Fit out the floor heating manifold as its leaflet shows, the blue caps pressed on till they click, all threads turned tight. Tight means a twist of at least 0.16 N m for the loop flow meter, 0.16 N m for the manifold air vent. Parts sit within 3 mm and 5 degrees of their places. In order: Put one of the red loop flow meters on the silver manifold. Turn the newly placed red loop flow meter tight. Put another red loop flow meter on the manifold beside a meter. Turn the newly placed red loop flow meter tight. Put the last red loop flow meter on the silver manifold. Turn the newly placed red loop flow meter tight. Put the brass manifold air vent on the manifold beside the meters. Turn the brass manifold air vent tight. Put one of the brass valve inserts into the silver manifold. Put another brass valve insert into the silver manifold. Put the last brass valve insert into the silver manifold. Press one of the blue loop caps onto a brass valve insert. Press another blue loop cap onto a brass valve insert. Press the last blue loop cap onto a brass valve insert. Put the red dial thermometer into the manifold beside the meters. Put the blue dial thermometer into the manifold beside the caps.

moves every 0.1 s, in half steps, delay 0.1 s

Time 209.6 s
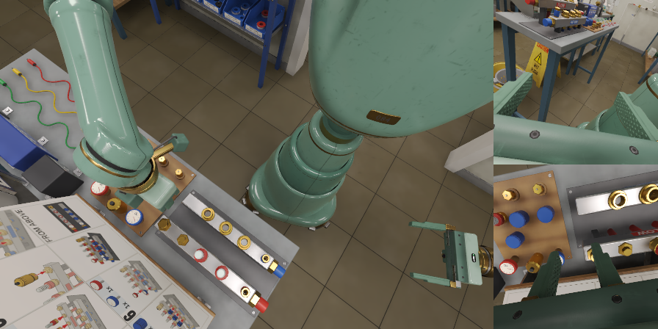C567 R460631289501600500591499459041e447550356 L611654262404521519518494598110e673599309

R435532579501424503500
R436534580501424503500
R436538580502426501500
R437540576502428501500
R443542570499430502500
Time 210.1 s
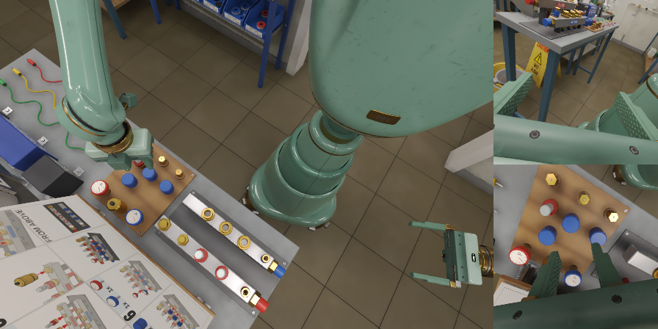C567 R444641310500600500597500524041e446544369 L611654262404521519518494598110e673599309

R457538553499444502500
R472530537501460503500
R484522521502474501500
R494518510500484500500
R498510503500492500500
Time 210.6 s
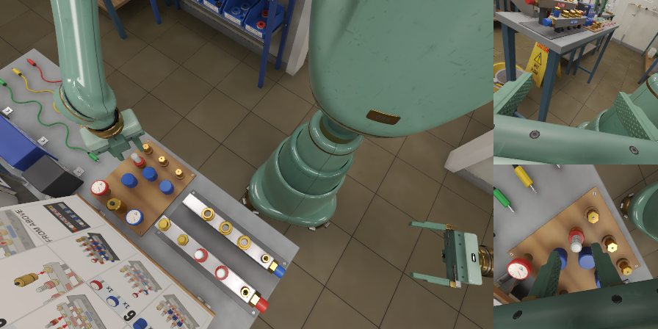C567 R437648319500600500584500555041e446544371 L611654262404521519518494598110e673599309

hold
R500498500
hold
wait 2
R502520501
R503540502
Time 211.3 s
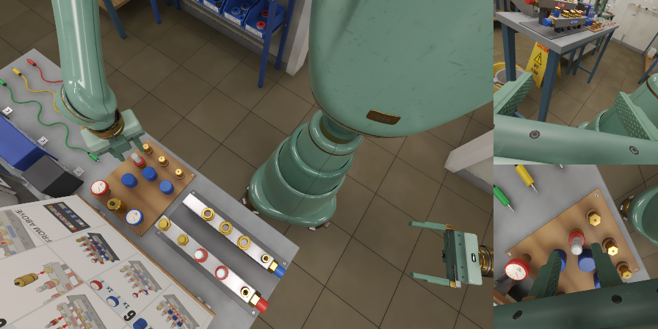C567 R436649319500600500582500557041e446545371 L611654262404521519518494598110e673599309

R503556502
R500558500
R501550498
R500536500
R500518500
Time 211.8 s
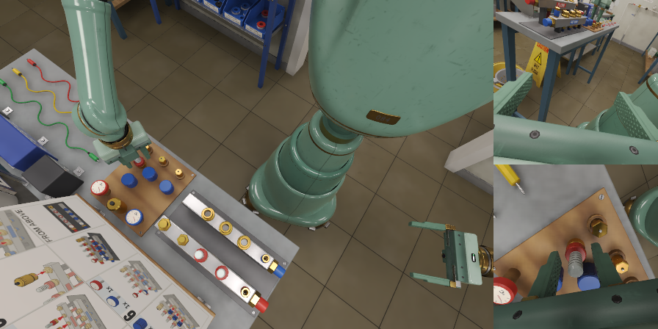C567 R437662319500600500582499557041e448553366 L611654262404521519518494598110e673599309

R500506500
hold
R500498500500500500460
R500498500
hold
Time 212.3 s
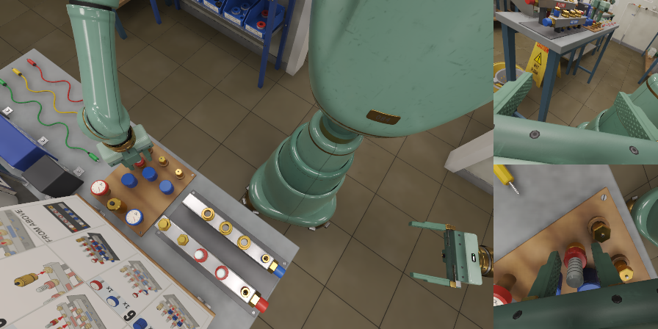C567 R437665319500600500582500557030e449555366 L611654262404521519518494598110e673599309

hold
hold
hold
R502476501499496502500
R504452498499484502500
R515436481500448500500
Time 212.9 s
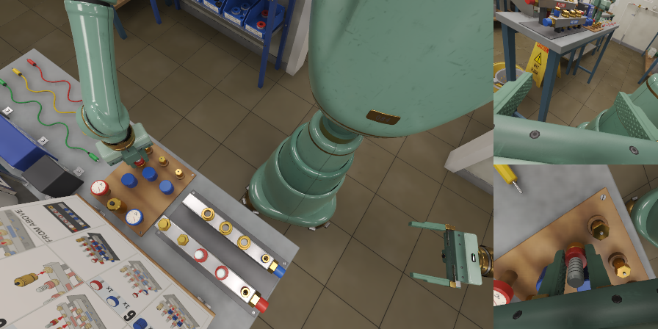C567 R437661319499600500581501559026e448554366 L611654262404521519518494598110e673599309

R530432460501412498500
R542436446503394499500
R546444439502390501500e497490482
R551452435500388500500
R552456434500390500500
